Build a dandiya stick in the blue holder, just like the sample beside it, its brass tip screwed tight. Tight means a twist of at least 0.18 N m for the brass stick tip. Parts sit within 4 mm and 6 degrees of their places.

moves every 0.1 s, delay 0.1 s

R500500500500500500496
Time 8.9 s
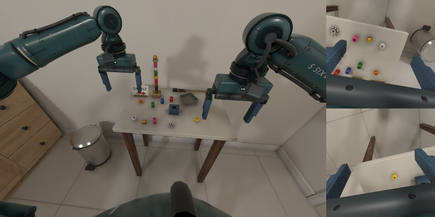C540 R546565316500600500401500512110e608542288 L463563351499600500401499512110e405528308

R501503500500505502500e506497495 L499500505505501499500
R503507500499513505492e514492488 L498501513514503498494
R507511501499523509500e523490478 L495500522525506498500
R511515503498533513492e528497471 L492498531534510497494
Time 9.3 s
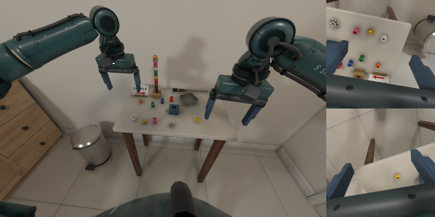C540 R548568316493600499405493531098e614539282 L462563356502598520401499517104e401529305

R515515506497538515500e527506469 L490492535539512497500
R519512510497539515493 L489485534540513498496
R524507515497539515500 L488479530540514501500
R527502518497539515492 L488474525540514504495e472509471
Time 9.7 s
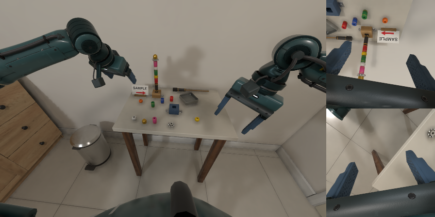C540 R556572320472596506441478578083e624541269 L458557371513571570406486532095e388534295

R530500519497539514500 L490471518539515507500
R531497519497538514493 L492469511538517510495
R531496517497538515500 L494470503536517513500
R530495515497539514493 L497470496535517516495
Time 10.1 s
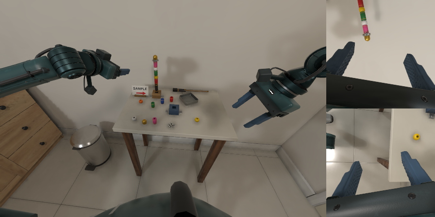C540 R569572328459589522500476597068e631543255 L454544375528526592420453537085e378539282

R528495509497540513500 L500474490533517520500
R526495504497540513493 L503480486531517523496
R523496498497539514500 L506485482529518526500
R521496494497539513496 L508491479527517528496
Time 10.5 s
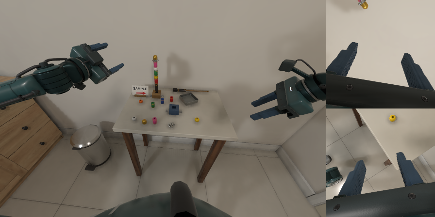C540 R581570330461582542559487580054e634542242 L456535369549497587451416524076e373541272

R517497491498535511500 L508498478526517529500
R512498491499527509500 L508505477523517531496
R506499494499516505500 L507512478521516533500
R502500498500506502500 L506516479520515534496
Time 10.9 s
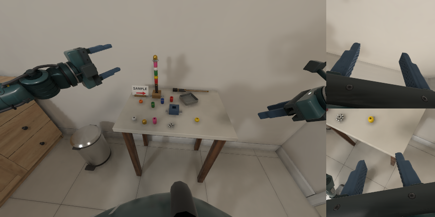C540 R586569327471578555587498550050e635540231 L459537359572497569499400497068e370542265

L503522480518515535500
L499525482517514536496
R500500499 L495530484515514537500
L491532486514513537496
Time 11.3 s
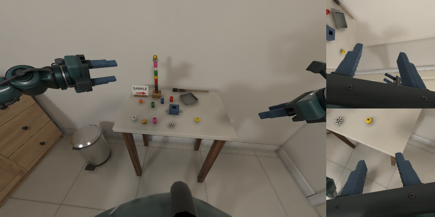C540 R586569327471578555587498549050e635540231 L459548351581523554546417467060e369540262

L485533488512512538500
L480533489511511539496
L475531491510510540500
L470530493509509540500
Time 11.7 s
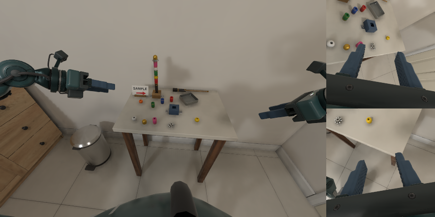C540 R586569327471578555587498549050e635540231 L450562346566558548574462445052e369539260

L470524495507507535500
L475516497505504527500
L484508498503502517500
L494503499501501507500
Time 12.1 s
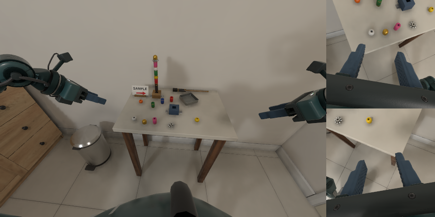C540 R586569327471578555587498549050e635540231 L439570345541576550578499437052e369539260

L499501500
hold
hold
B504500500
B513500501
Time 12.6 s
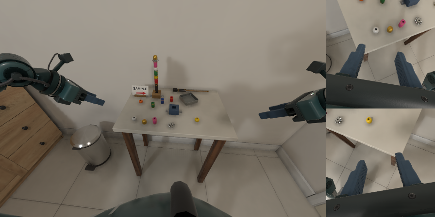C540 R586569327471578555587498549050e636540231 L439570345541577550578500437052e369539261

B525499502
B538499502
B549499503
B556499504
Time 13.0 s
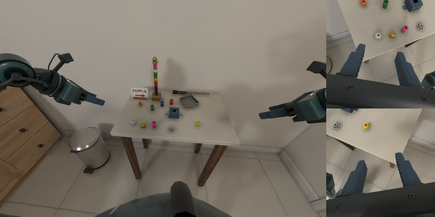C540 R586568327471578555587498549050e636540234 L439570345541576550578500437052e369539264

B561499504
B563499504
B563499504
B560499504
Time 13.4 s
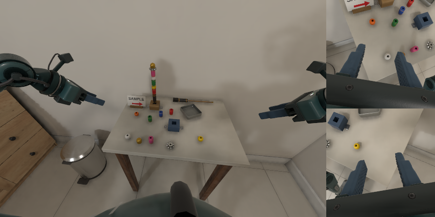C540 R586569327471578555587498549050e636540234 L439570345541577550578500437052e369539264

B554499503
B545499503
B535499502
R500499499 B523499501
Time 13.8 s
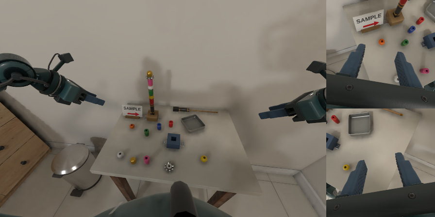C540 R586569327471578555587498549050e636540232 L439570345541577550578499437052e369539262

B510500501
hold
hold
hold
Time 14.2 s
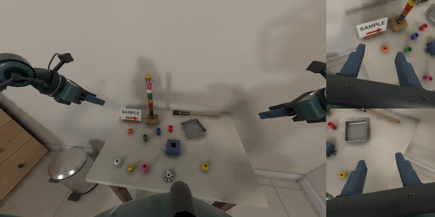C540 R586569327471578555587498549050e636540231 L439570345541576550578500437052e369539261

hold
hold
hold
R493507509496508505500
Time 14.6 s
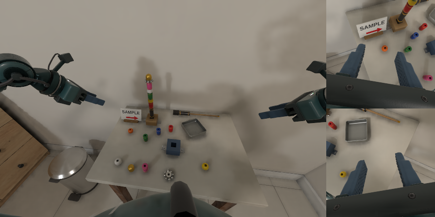C540 R586569327471578555587498549050e635540231 L439570345541576550578500437052e369539261

R485515519492517510500
R479521527489523514500
R476523529488526516497
R475524530487527516500
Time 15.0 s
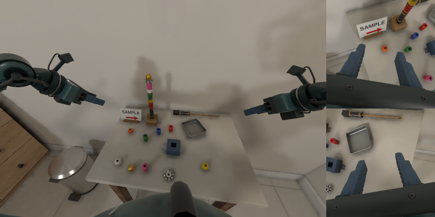C540 R578577337472581552596521518049e633545246 L439570345541577550578500437052e369539261

R475524530487527516500
R475523530487527517500
R475523530487527517500
R475524530487528516500
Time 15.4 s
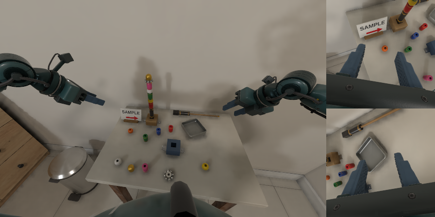C540 R567587350472584546586543474047e626552264 L439570345541577550578500437052e369539261

R475524530487528516500
R475523529488527516497e476512530
R475523530488527516500e474510529
R474523530487527517500
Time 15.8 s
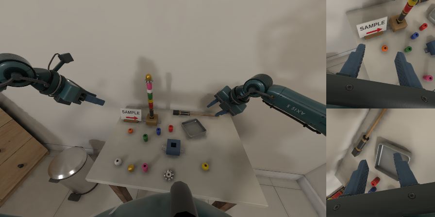C540 R556598363470586541555551434044e614557278 L439570345541577550578500437052e369539261

R474523530487527517500
R475523530487528516500
R475522530488527516500
R477520528489524515500
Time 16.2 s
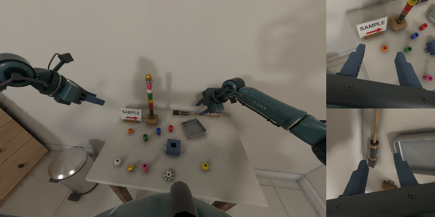C540 R545608376465586538511544411044e600563289 L439570345541577550578500437052e369539261

R481516523491520512500
R490509513495512507500
hold
R501500501
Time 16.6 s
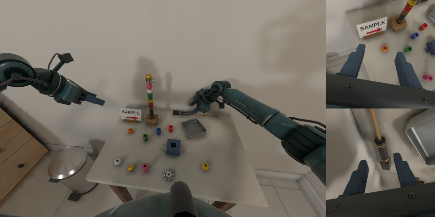C540 R540613382462585537489535407044e591565294 L439570345541577550578500437052e369539261

hold
R500500500
R501500500500500500488
R506505501
R511511501500500500481
